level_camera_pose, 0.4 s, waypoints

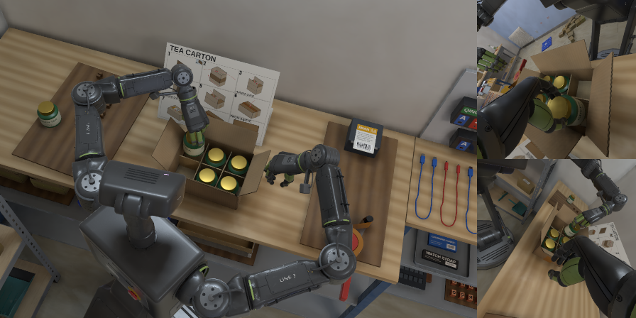R 214 1337 735, 0 100 0, -92 0 39, 18, tips 15 30 125, 21 63 125, 4 63 125, -12 64 121, -28 66 109. L -57 1410 947, 6 100 5, -39 -2 92, 47, tips 14 -15 125, 24 -77 126, 7 -78 126, -10 -43 56, -22 -42 51. Base. Camera 1582, 6 85 52, 100 -7 0
R554834434500600500408500539018t500500500i500500500m500500500r500500500l500500500 L486853487506600505461498592047t500500500i500500500m500500500r500500500l500500500 B500500500

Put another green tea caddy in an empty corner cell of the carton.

Rl500501500 L486866487506600505461498592033t501482497i499509499m500510498r500501500
